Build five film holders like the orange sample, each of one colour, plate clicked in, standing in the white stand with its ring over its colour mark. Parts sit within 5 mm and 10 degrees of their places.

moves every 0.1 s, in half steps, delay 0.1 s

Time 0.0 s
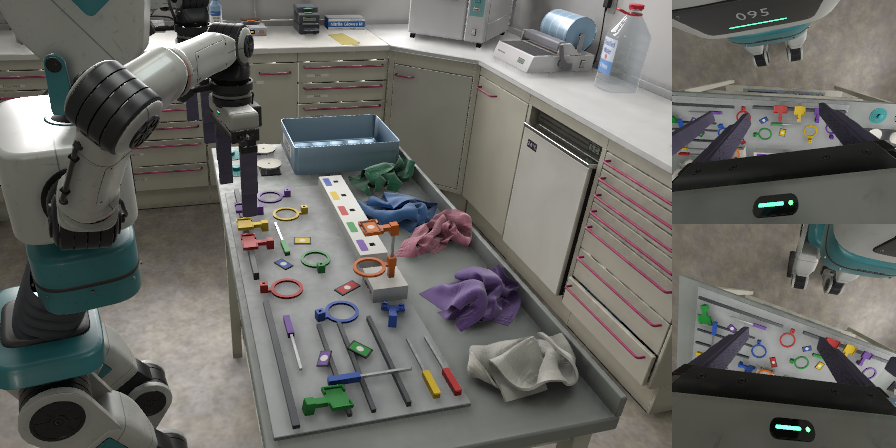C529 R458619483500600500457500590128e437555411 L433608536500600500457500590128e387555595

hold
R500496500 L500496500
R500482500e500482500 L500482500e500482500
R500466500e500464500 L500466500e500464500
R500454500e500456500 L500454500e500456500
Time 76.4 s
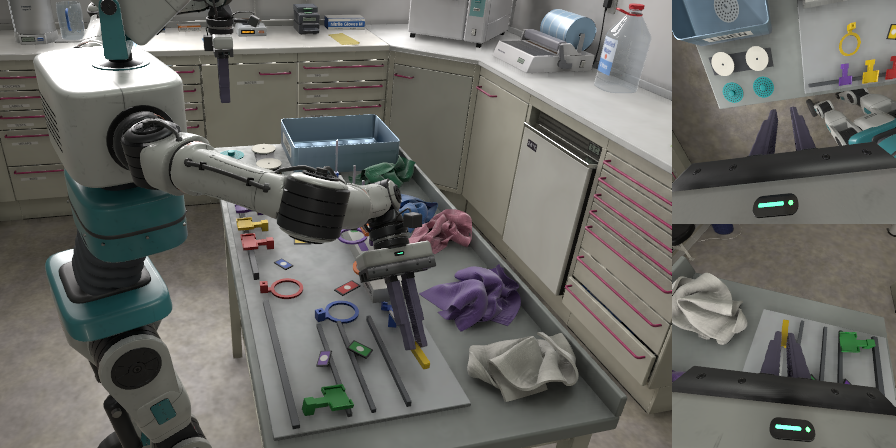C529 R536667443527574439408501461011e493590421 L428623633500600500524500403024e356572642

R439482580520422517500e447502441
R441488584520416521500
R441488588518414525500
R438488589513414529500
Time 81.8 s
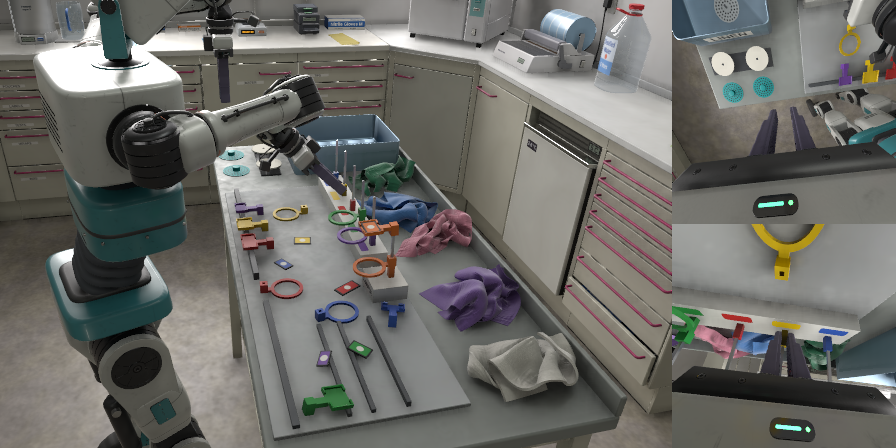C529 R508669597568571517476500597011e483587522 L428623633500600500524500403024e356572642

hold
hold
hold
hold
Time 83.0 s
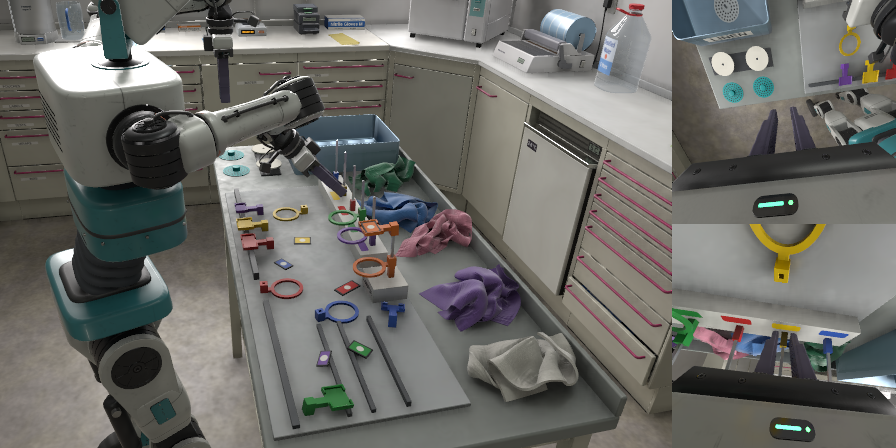C529 R508670596568571517476500597021e483587522 L428623633500600500524500403024e356572642

R486486496
R474472494
R458462489499500502500
R429460474495498516500
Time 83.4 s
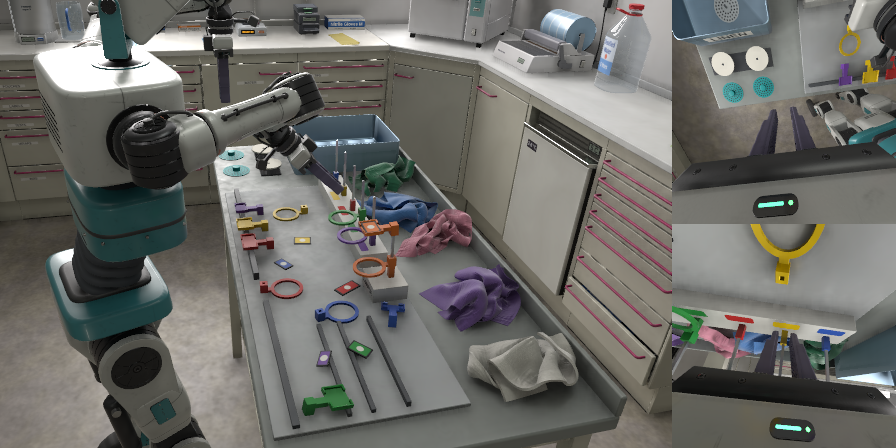C529 R505667596568571517476500597021e483584522 L428623633500600500524500403024e356572642

R409470462493496531508
R417500460492496533500
R439532466492496525500
R467540481495498516500
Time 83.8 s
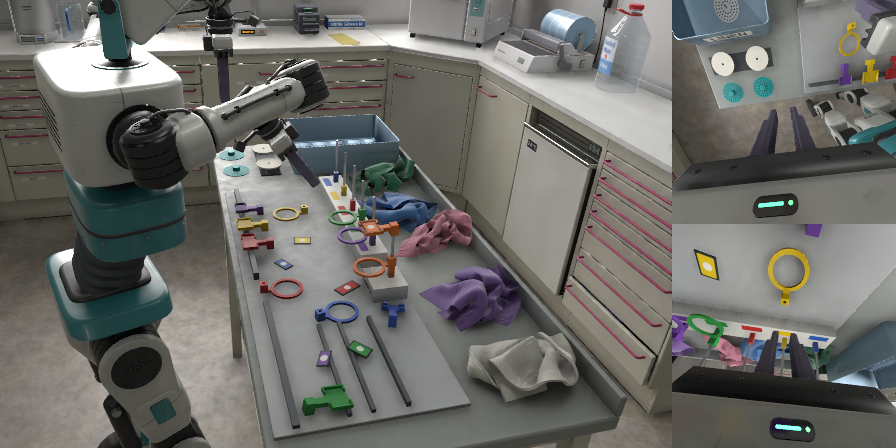C529 R488662589555582516473499596024e486578517 L428622633500600500524500403024e356572642

R488530493498500508500
R497516498
hold
hold
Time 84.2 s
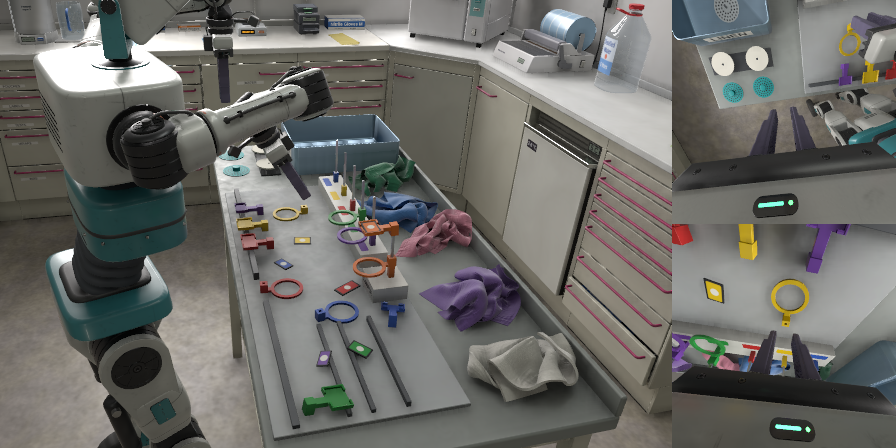C529 R484668586548587514472500596029e487581517 L428623633500600500524500403024e356572642

hold
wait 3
R502516501
R502532501500498500500
R500540500
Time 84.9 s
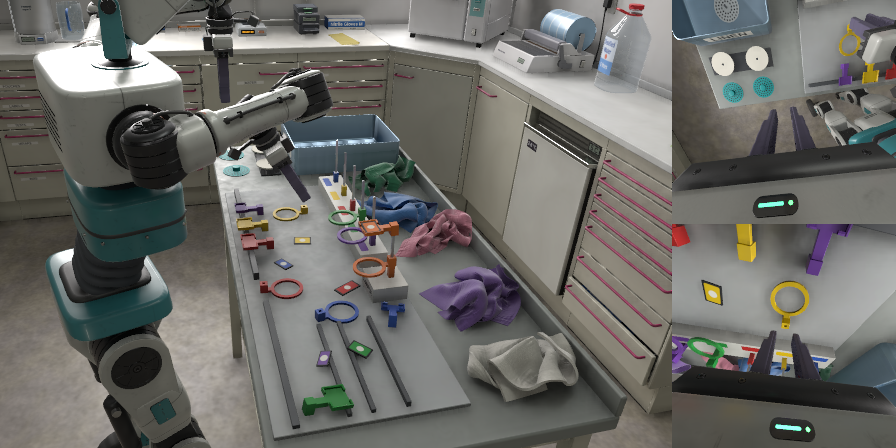C529 R484671586548587514472500596029e487582517 L428623633500600500524500403024e356572642

R500538500
R500530500
R499518502
R500510500
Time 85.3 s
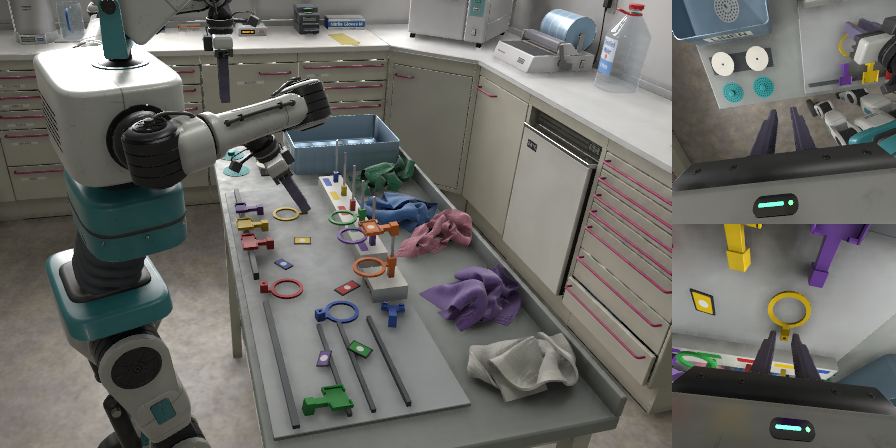C529 R484678586548587514472500596029e487587518 L428623633500600500524500403024e356572642

R500504500
R500502500
R500500500500500500471
R500500500
hold
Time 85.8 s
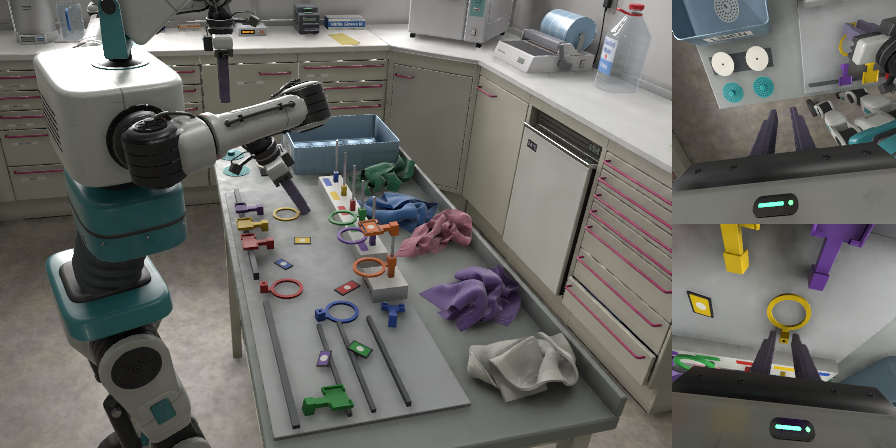C529 R484679586548587514471500596029e487588518 L428623633500600500524500403024e356572642

hold
hold
hold
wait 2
R500490500
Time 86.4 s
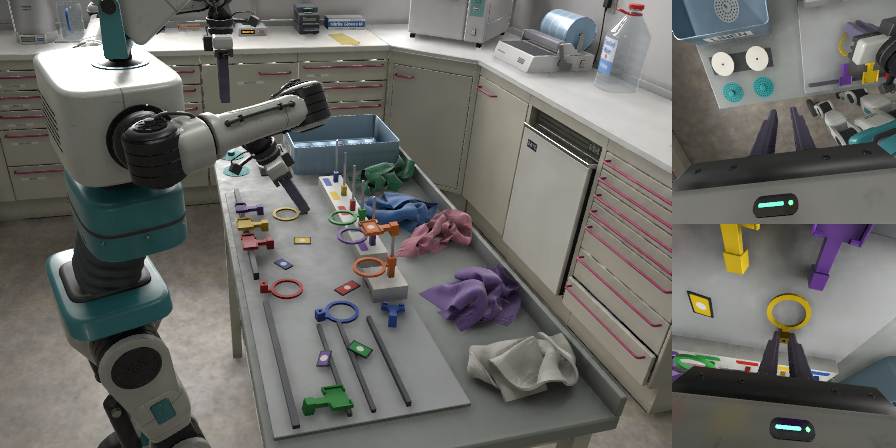C529 R484679586548587514471500596015e487588518 L428623633500600500524500403024e356572642

R500476500
R504448500
R510422503
R523402509500502500500
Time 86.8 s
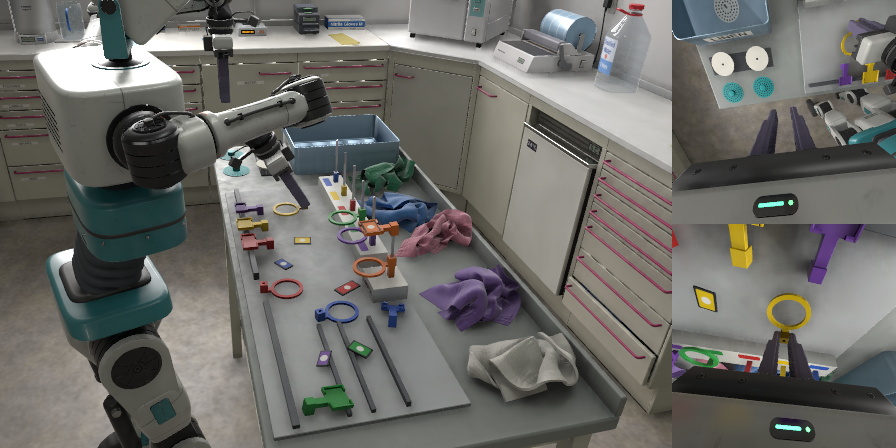C529 R484673586548586515471500596015e487584517 L428623633500600500524500403024e356572642

R537392515500504500500
R550392521500504500500
R562398525498504499500
R570406530500504500500
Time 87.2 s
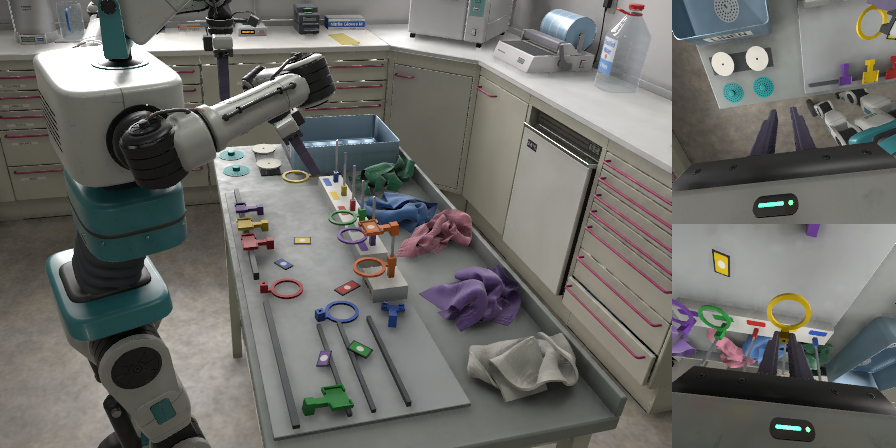C529 R492650589548587514473500596015e488573513 L428623633500600500524500403024e356572642

R574420532
R564456526501502498500
R545494518
R524516510
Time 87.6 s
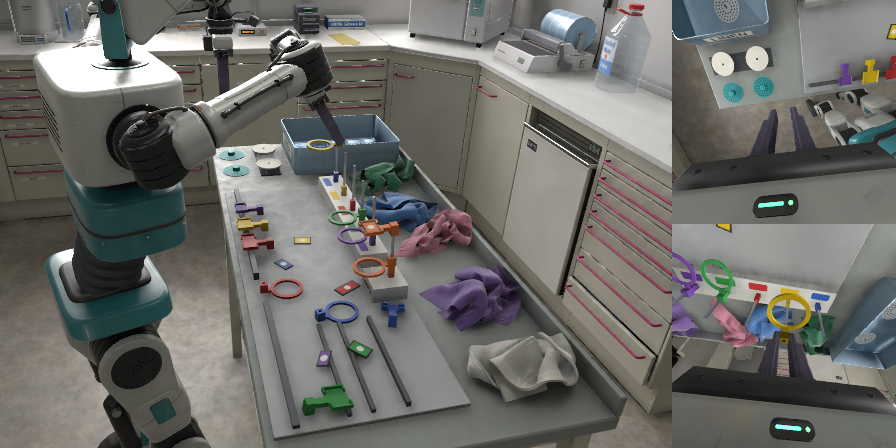C529 R506634596548587512476500597015e486569513 L428623633500600500524500403024e356572642

R510520503
R502514501
hold
hold
